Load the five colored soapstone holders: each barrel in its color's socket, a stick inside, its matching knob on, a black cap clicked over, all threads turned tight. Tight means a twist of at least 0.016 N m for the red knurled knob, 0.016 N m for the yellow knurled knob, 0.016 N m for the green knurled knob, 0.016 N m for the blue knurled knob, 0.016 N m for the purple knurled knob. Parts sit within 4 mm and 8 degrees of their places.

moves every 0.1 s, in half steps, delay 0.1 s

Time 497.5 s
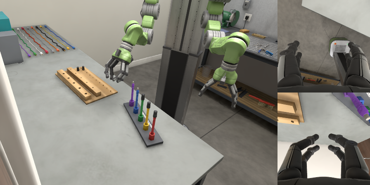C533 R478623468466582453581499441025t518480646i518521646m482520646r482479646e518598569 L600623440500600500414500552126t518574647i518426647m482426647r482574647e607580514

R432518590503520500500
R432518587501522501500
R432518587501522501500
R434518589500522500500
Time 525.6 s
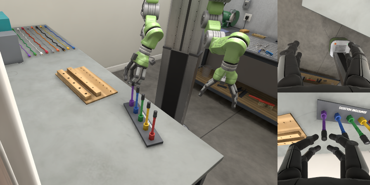C533 R499625468464591478553500415028t518479646i518522646m482518646r482482646e524593555 L600623439500600500414500552126t518574647i518426647m482426647r482574647e607580514

R500486503
R499474504m500503500r500497500
R493458502
R487448499500496500500m500501500
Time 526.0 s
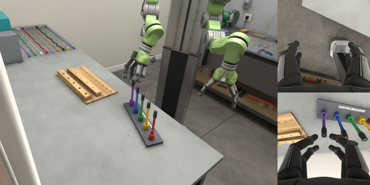C533 R499621468464591478553500415029t518477646i518523647m482522647r482478647e524592555 L600623439500600500414500552126t518574647i518426647m482426647r482574647e607580514

R466444492500492500500
R446446487500488500500
R433452483500484500500
R429458481500482500500
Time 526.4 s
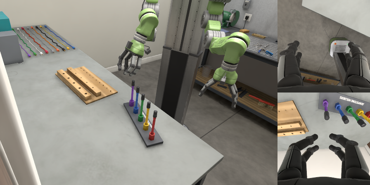C533 R491609466466591475559500419029t518477647i518523647m482523647r482477646e521588551 L600623439500600500414500552126t518574647i518426647m482426647r482574647e607580514

R436464485500484500500
R450468491500486500500
R467478493500490500500
R480486497
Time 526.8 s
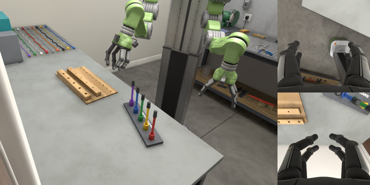C533 R479603462469591472567500426029t518477647i518523647m482523647r482477646e514583546 L600623439500600500414500552126t518574647i518426647m482426647r482574647e607580514

R492494500499498501500
hold
hold
hold
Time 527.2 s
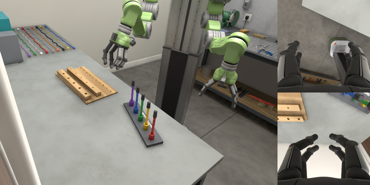C533 R477601461469591471569500428029t518477647i518523647m482523647r482477646e513582545 L600623439500600500414500552126t518574647i518426647m482426647r482574647e607580514

hold
hold
hold
hold
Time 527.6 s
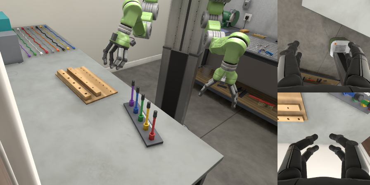C533 R477601461469591471569500428029t518477647i518523647m482523647r482477646e513582545 L600623439500600500414500552126t518574647i518426647m482426647r482574647e607580514

hold
hold
hold
hold
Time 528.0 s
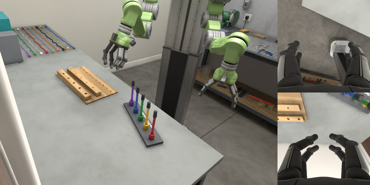C533 R477601461469591471569500428029t518477647i518523647m482523647r482477646e513582545 L600623439500600500414500552126t518574647i518426647m482426647r482574647e607580514

done
